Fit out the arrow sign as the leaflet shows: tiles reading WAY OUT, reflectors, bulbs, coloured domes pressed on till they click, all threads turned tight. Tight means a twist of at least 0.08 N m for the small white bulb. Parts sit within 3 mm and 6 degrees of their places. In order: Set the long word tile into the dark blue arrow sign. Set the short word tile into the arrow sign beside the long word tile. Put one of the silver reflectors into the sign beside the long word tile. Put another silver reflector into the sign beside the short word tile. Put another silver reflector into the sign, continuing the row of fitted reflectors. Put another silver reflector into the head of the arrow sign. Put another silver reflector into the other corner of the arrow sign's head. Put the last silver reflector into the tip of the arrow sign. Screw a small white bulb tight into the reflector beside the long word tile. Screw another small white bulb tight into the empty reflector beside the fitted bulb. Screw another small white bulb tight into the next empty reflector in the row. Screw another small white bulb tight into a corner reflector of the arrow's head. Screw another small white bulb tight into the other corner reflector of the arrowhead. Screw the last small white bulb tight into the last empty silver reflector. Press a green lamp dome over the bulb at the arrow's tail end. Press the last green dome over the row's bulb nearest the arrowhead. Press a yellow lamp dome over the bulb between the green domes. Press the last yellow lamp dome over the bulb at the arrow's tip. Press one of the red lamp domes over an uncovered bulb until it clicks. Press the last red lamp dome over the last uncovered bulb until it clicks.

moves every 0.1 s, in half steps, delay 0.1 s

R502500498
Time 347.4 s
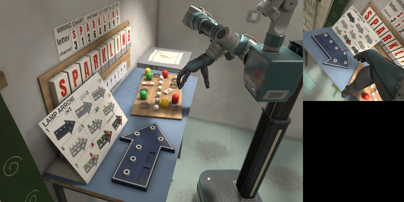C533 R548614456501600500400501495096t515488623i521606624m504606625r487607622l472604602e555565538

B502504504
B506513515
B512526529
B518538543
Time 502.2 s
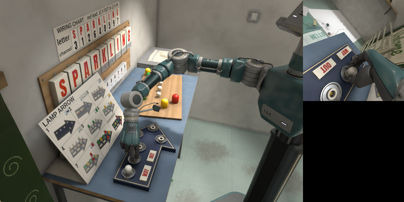C533 R489673416500600500503500400019t515530624i524563625m506564626r490542556l478541551e536605497

R500502500500532500500e507480520
R500502500502554500500
R500502500500566500500
R500502500500566500500e511456517
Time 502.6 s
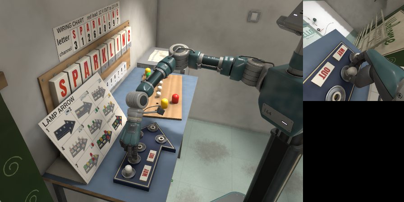C533 R489673415500600501476501403019t515530624i524563625m506564626r490542556l478541551e537600500

R502502500500560500500
R502502500500558500500e505486508
R502504500498558500500e505514514
R502504500498562500500e501524508
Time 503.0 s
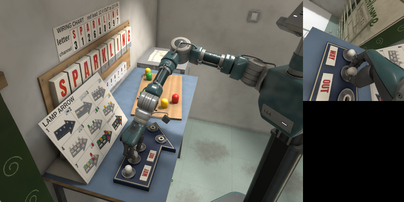C533 R489673415501600500437501422019t515530624i524563626m506564626r490542556l478541551e538593500

R502504498500570500500
R502502498500578500500
R502502498500590500500
R502504496500604500500e478508440
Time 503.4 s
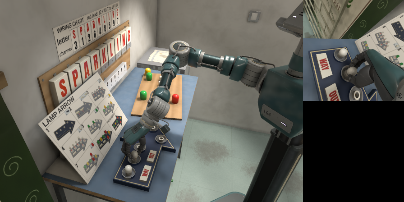C533 R489673415501600499406500465019t515530624i524563626m506564626r490542556l478541551e536596498

R500502496500612500500
R500502498500614500500e478508410
R500502498500614498500
R500502498500614498500
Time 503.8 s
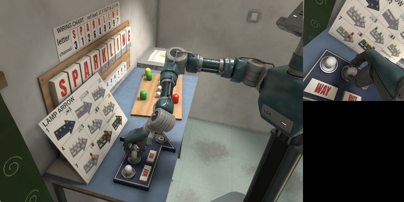C533 R489673415500600499410500543019t515530624i524563625m506564626r490542556l478541551e531598481

R502502498500614498500e493530417
R502502498500614500500m500488495r500501499
R502504498500614500500e503528428
R502504500500612498500t502518494i498489497m500489495r500501500e507506430
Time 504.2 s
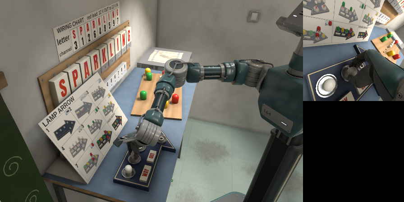C533 R488673415500600500471500596019t514530624i524563625m506564626r490543556l478541551e530603462

R502502498500578498500t501508498i499495499m500495498e507490452
R502502498500530500500t499500500i500501500m500501500r500499500
Rt500499500m500501500
R502502498500496500500t500498500i500501500m500501500
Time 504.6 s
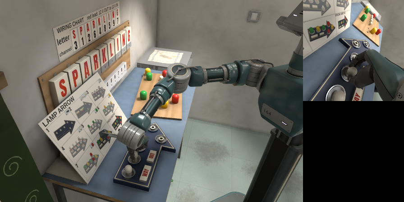C533 R488673415500600500515500599021t514529624i524564626m506566626r490542556l478541551e531603451

R502502498500466500500t500498500i500502500m500502500
R502500496500424502500t500497500i500504500m500504500
R502498498500398502500t500495500i499508499m500507500r500498503l500500503e493464576
R504498498502392502500i500506499m500504499r500499506l500499503
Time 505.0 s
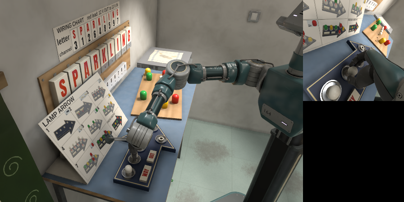C533 R488673415500600500479500598028t514526624i524568626m506569626r490542556l478541551e531601455

R504500500502392502500t501497500i500503500m500502500r500499505l501498506e500464586
R504500498500392500500l500499503
R504500500500394500500r500500502l500500503
R504500500502394500500m500499500r500500502l500500502e515484601
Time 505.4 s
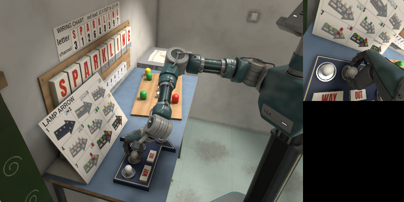C533 R489673415501600500416501554036t515522624i524572625m506573626r490540562l478540556e530594471

R502500500502392502500r500500502
R502498500500392502500r500500502e527492604
R502500502498396500500r500500502l500500501
R502500502500400500500r500500502e527492574
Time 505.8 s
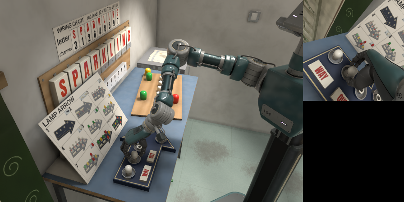C533 R489673415500600501402500479035t515522624i524572626m506572626r490540564l478540558e534592489

R498500502500412500500e519484543
R496498500498430500500l501499501
R496498500498444500500
R498500500500448500500
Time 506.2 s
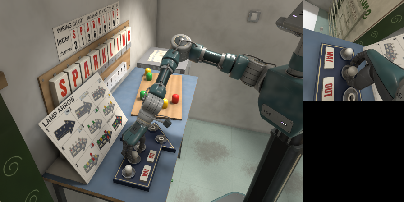C533 R490674415501600501431501427035t515522624i524572626m506572626r490540566l479539560e537589498

R498500498500446502500e504548526
R500502498500444502500e506574532
R502504502500442500500e503580522
R504500500500438500500
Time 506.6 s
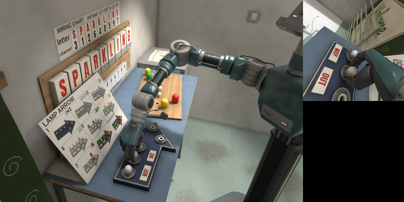C533 R489673416500600501464501407035t515522624i524572626m506572626r490540566l479539560e537596501

R504500498500428500500
R502500496500418500500
R502502496500408500500
R502502498500398500500e474524412
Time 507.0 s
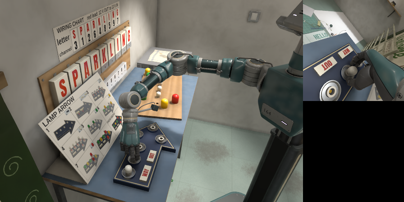C533 R489673416500600500517500402035t515522624i524572626m506572626r490540566l479539560e536606496

R502502498502392500500
R500500496502392502500
R502500498502392502500
R502500498502390502500
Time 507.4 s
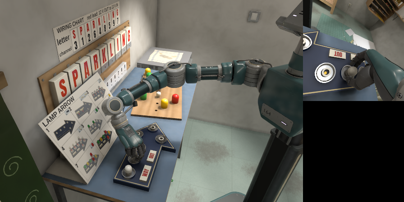C533 R488673416500600499581499441035t515522624i524572626m506572626r490540566l479539560e531611475

R502498498504412502500t500504501i500494500m500494500
Rt500510500i500489500m500489500
R502498502504512502500t500512500i500488500m500488500e497496518
R502502504502566500500t500504499i500498499m500498499
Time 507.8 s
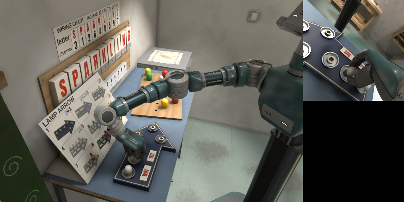C533 R488673415500600499599499485022t515527625i524565626m506564626r490540566l479539560e531611453

R502502504502600500500t501510497i499497498m500497497r500500498l500501498e495494632
R502502504500614500500t503518494i498493497m500493496r500500497l500500497
R504500500500618500500t504520493i498491497m500490495l501500497e518490650
R504500500498618500500t504520494i498489497m500488496r500500497l501500497
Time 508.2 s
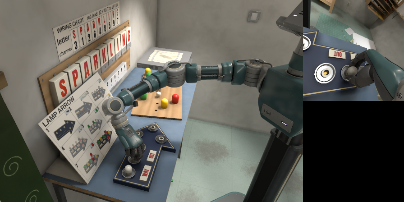C533 R488674416500600500566500425020t514530624i524565625m506565625r490540564l479539558e531610475

R504498500498610500500t504519494r500500497
R504498500498598500500m499488496r500500497l500500498e528466586
R504500500500588502500r500500497l500500498
R504500500500578502500
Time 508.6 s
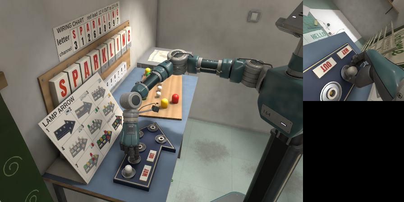C533 R489674416501600501496501400019t515530624i524565625m506564626r491540560l479539555e536606497

R504500500498568502500i498488496r500501497l500501498e512456525
R504500498498562500500
R504500498500560500500e507480513
R504500498500560500500r499501499l500501499
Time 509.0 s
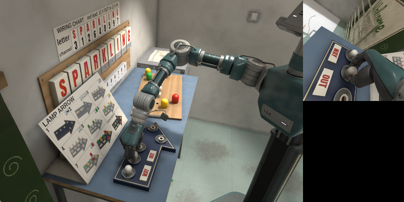C533 R489674415501600500450500414019t515530624i524564625m505564625r491541557l479540552e538596501

R504500498500562500500
R504500496500564502500
R504500496500568502500r500501499l500501499
R504500496500582500500
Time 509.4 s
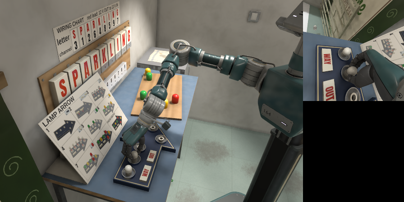C533 R489674415500600500417500445019t516530624i524564625m505564625r490541557l478541551e537595500

R502500496500596500500
R502500494500606500500e477506430
R502500494500612500500
R500500494500614500500e480512408
